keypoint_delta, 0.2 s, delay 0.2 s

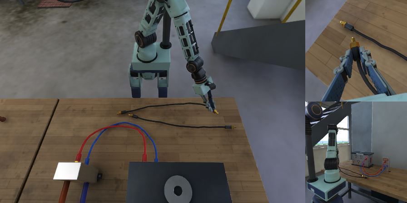R 320 765 432, 44 79 -43, -70 0 -71, 19. Base. Camera 865, -2 85 53, 100 3 0

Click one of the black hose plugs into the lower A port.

R448508446458501459478501494 B500500500
